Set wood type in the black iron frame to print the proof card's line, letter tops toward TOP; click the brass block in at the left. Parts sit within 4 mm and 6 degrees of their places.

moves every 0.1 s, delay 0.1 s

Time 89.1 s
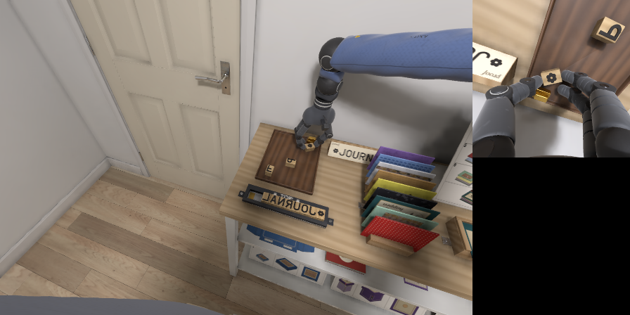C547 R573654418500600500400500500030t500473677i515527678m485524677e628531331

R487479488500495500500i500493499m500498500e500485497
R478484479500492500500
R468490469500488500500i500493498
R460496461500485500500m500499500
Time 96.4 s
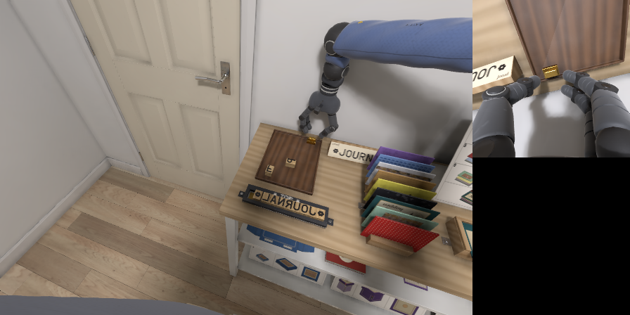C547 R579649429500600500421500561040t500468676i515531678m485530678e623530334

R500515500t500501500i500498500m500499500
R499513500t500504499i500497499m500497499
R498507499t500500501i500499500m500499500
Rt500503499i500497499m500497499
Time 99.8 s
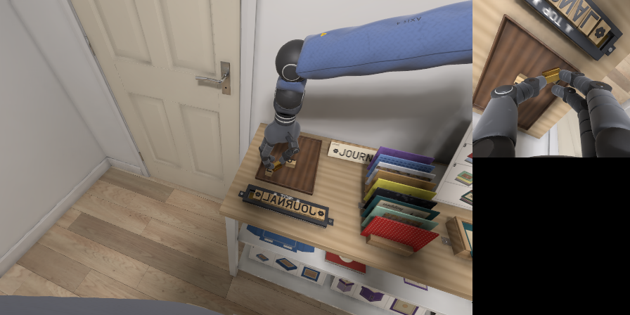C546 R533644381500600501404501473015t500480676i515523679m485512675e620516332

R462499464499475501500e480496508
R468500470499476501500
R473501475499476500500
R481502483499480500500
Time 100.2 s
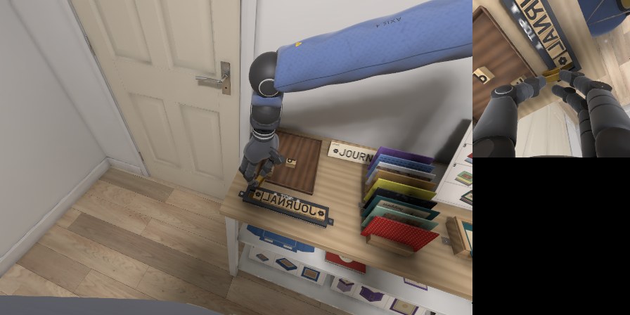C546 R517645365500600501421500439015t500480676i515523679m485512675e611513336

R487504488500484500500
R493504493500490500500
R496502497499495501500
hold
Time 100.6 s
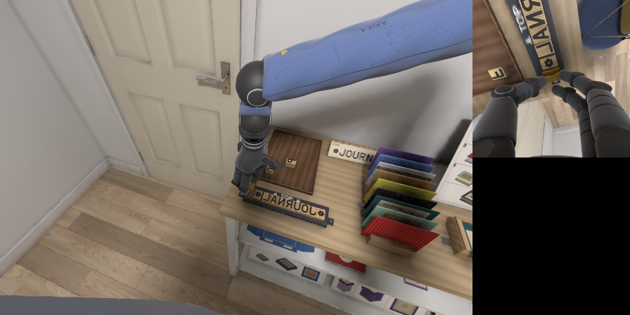C546 R512647359501600501438501422015t500480676i515523679m485512675e606512338

R499499500500500500500
hold
hold
hold
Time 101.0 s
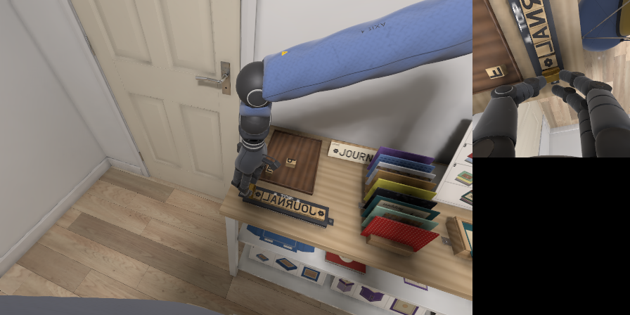C546 R511647359500600500439500421015t500480676i515523679m485512675e606513338

hold
Rt500507497i500486495
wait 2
R498500500500502500500
R498501501500505500500
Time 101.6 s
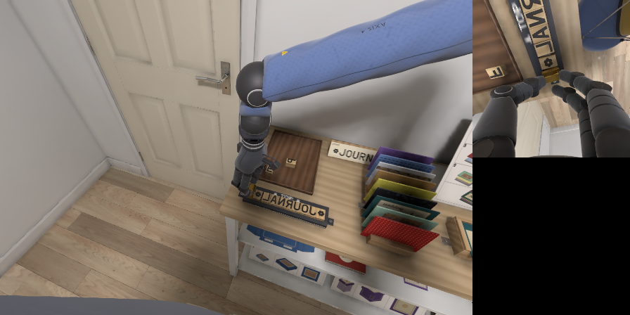C546 R511647359500600500439500421015t500480676i515522679m485512675e606513338

R498503501500505500500
R498504501500504499500
R498505500
R499505499
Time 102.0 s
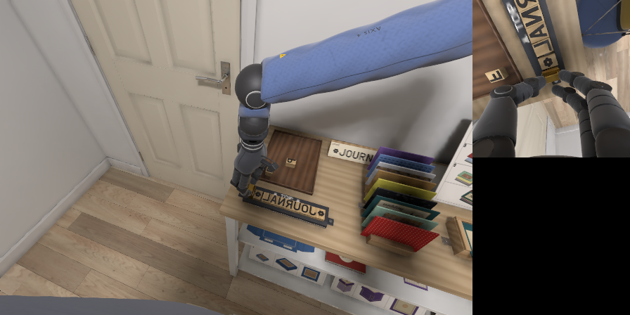C546 R511649360500600500433500425015t500480676i515522679m485512675e606515338

R502503498e504501499
R505501497e506501498
R504501498e507501498
R501503499e503504500
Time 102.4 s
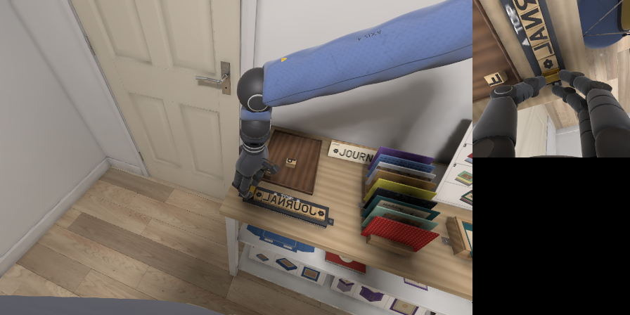C546 R513651359500600500434500425015t500480676i515522679m485512675e606515338

R499504500500500500500e501505501
R499505499e501505501
R499504499
R499502499
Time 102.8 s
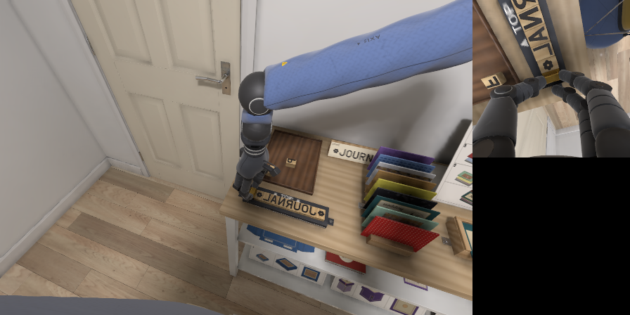C546 R513653359500600500434500425015t500480676i515522679m485512675e607517339

R499500500
hold
hold
Rt500503499i500493498
Rt500501500i500499500
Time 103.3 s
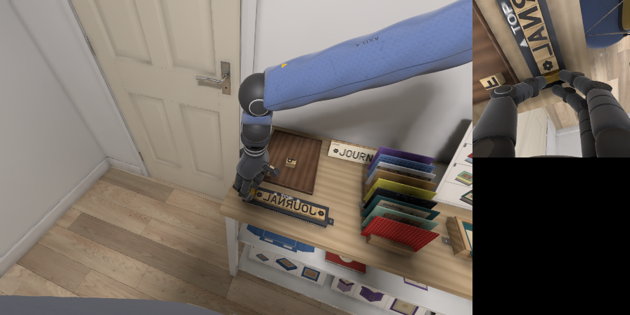C546 R513653359500600500434500425015t500480676i515523679m485512675e606517339

Rt500498500i500501500m500502500
Rt500497500i500502500m500503500
Rt500496499i500503499m500505500
R499499499t500493500i500506499m500510501
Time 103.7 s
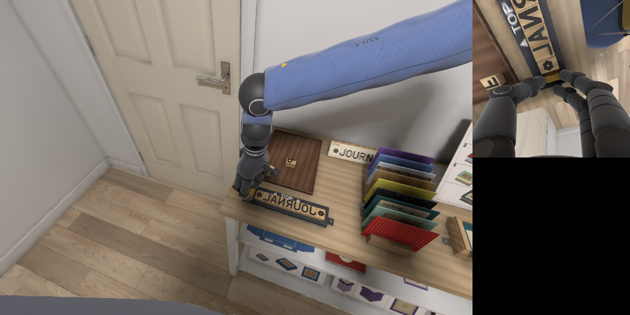C546 R513653359500600500434500425020t500477676i515525679m485514675e606517339

Rt500495500i500504499m500511502
Ri500501500m500510502
Ri500499500
Rm500504501
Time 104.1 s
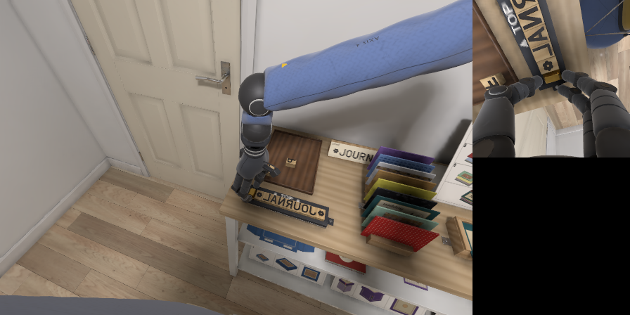C546 R513653359500600500434500425032t500472676i515529678m485525677e607517339

hold
Rt500499500
hold
R499498500
R499495500
R499493499
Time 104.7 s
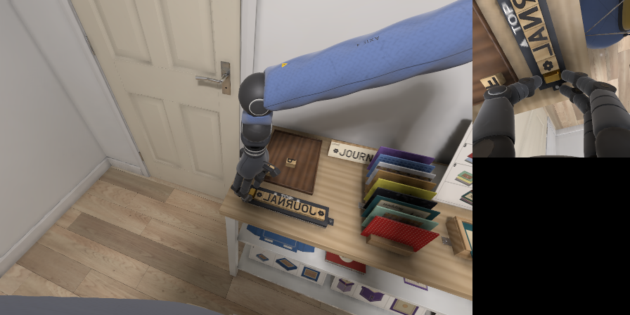C546 R513653359500600500434500425034t500471676i515528678m485527678e607517339

R498491497
R495489494
R492491489
R489497484
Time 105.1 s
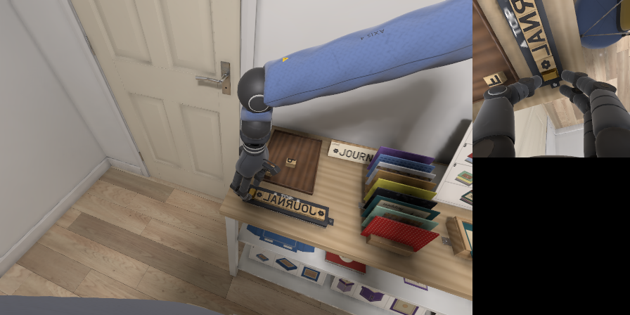C546 R512649357500600500434500425034t500471676i515528678m485527678e607515338

R489501484
R492501489
R495500494
hold
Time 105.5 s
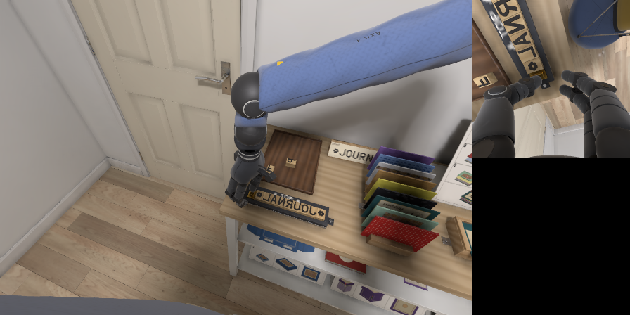C546 R509649352500600500434500425034t500471676i515528678m485527678e605515339

hold
hold
R499501499
R499502499
R499503500
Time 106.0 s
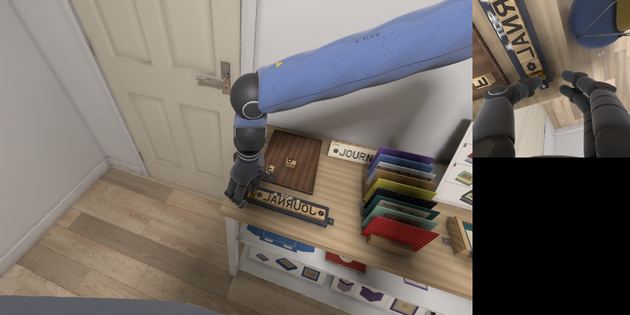C546 R509650352500600500434500425034t500471676i515528678m485527678e604516339

R499504500
R499504499
R498506499t500499501e500503501
R498507499
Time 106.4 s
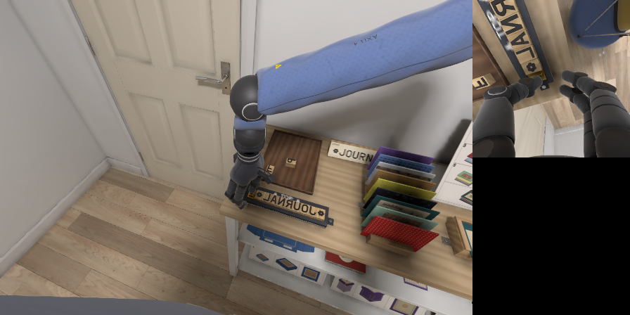C546 R509651352500600500433501425033t500472675i515528678m485527678e604516340

R499508499t500499502
R499499500500500500500
R499499499499500501500t500498502
hold
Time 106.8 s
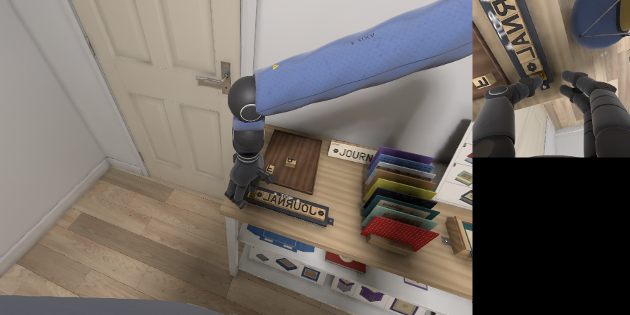C546 R509651352501600502434502425034t500471677i515528678m485527678e603515340

hold
hold
hold
R499499500
R501497503
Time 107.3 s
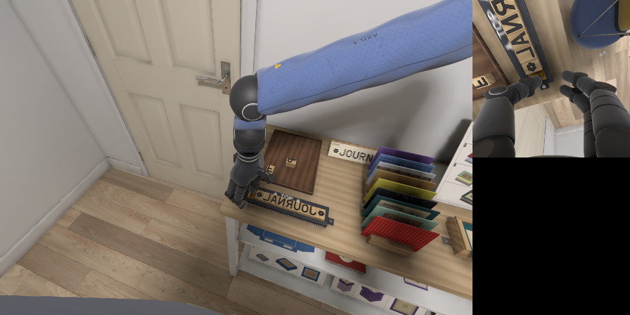C546 R509650352500600501434501425034t500471677i515528678m485527678e604515339

R505496509
R508497515t500501499
R507501515
R505504512
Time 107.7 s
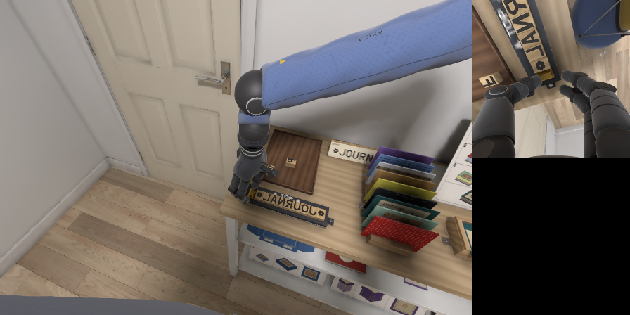C546 R511650357500600500433500425034t500471677i515528678m485527678e606515339

R502508506
R500510502500500500500
R500507499
R500502499
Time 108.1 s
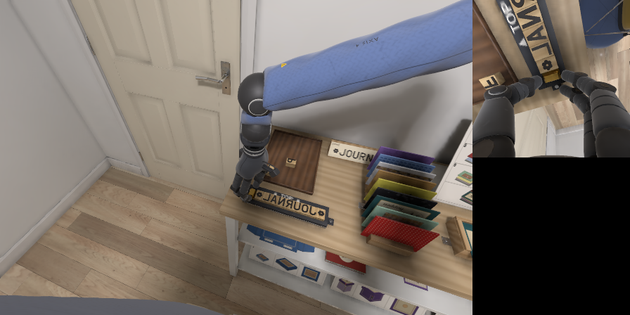C546 R512654359500600500433500425034t500471676i515528678m485527678e607518339

hold
hold
Rt500508500i500494499m500492500
R498499500t500510500m500490500
Rt500506500i500494500m500495500
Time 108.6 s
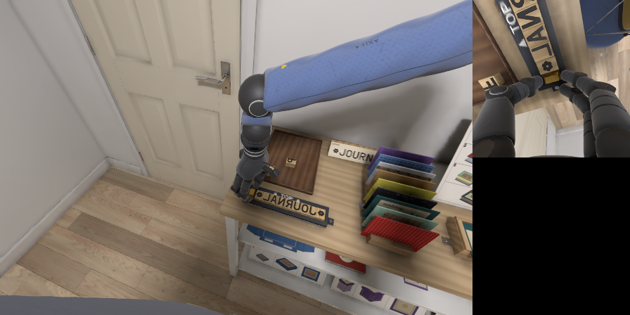C546 R513654359500600500434500425028t500475676i515526678m485524678e607518339

Rt500499500i500495500m500495500
Rt500502499i500499499m500499499
Rt500508497i500496498m500495498
Rt500510497i500495498m500495498
Rt500506498i500497499m500499499
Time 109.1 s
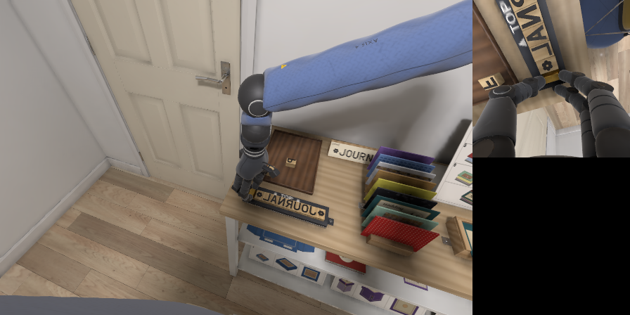C546 R512654359500600500433500425019t500478676i515523678m485517677e607518339

R498498499i500496499
Rt500506498i500495499m500499500
R498498499t500507498
Rt500508497i500493498m500497499
Rt500510496m500497499
Rt500511496i500492497m500497499
Rt500508497i500494498m500498500
Rt500502499i500498499m500501500
R499499498t500499500i500501500m500503500
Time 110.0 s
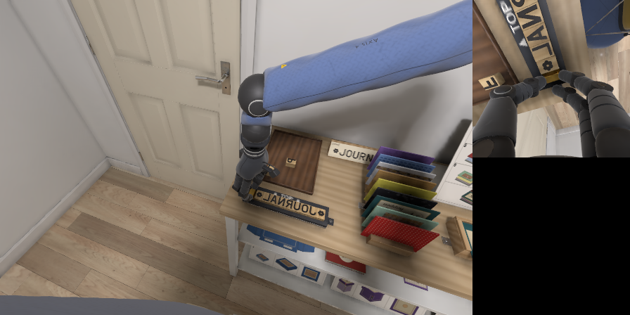C546 R512654359500600500433500425016t500479676i515523678m485512675e607518339

Rt500497500i500502500m500504500
R499498499t500497500i500504500m500505500
R499497499t500496500i500505500m500505501
R499496500t500487500i500512500m500516502
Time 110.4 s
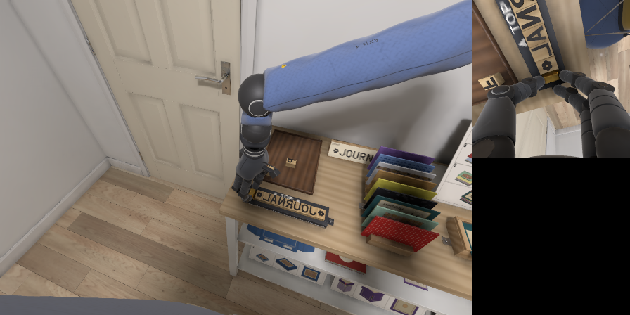C546 R512653359500600500434500425023t500475676i515525678m485516675e607518339

R499493500t500485500i500513500m500519502
R498488500i500509500m500517502e499491498
R497479500t500495500m500510501e499484496
R495470501
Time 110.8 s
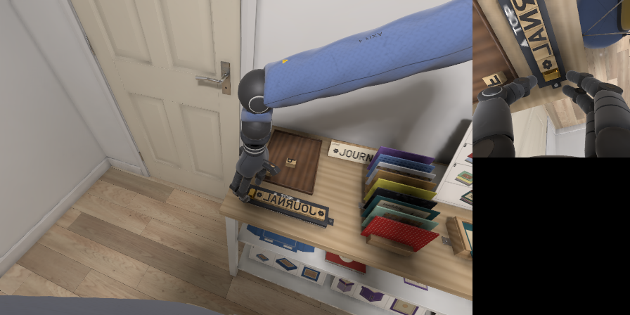C546 R512650359500600500434500425052t500461676i515537678m485535678e607516338

R492465502m500502500
R490463503
R487464504m500501500
R487467505e490479496
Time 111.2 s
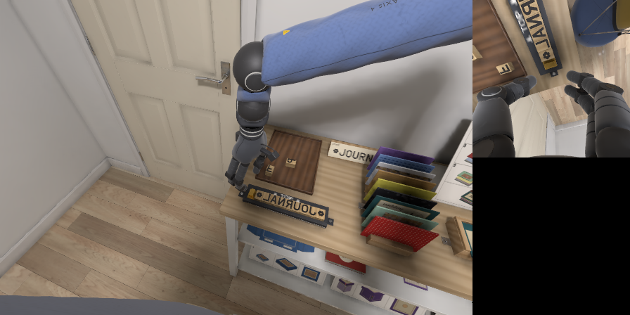C546 R509635360500600500433500425054t500461676i515538678m485537678e606507336

R488476504
R492485502
R495493500
hold
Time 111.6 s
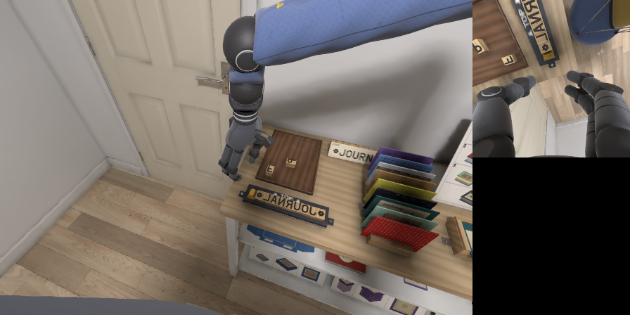C546 R505626361500600500433500425054t500461676i515538678m485538678e603500334

hold
hold
hold
hold
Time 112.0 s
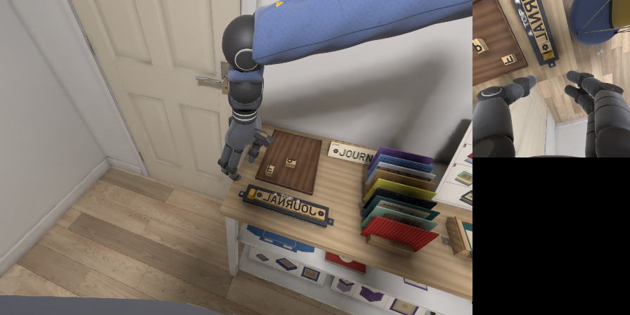C546 R505626361500600500433500425054t500461676i515538678m485538678e602500334

hold
hold
hold
hold
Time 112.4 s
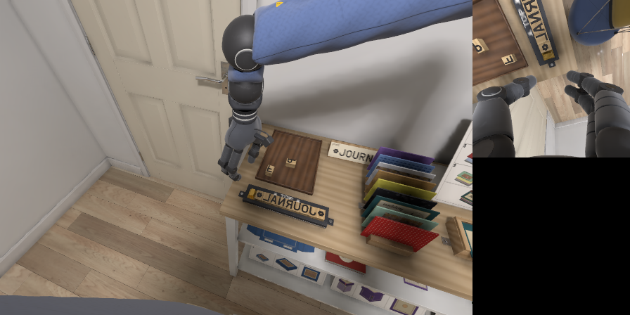C546 R505626361500600500434500425054t500461676i515538678m485538678e602500334

done
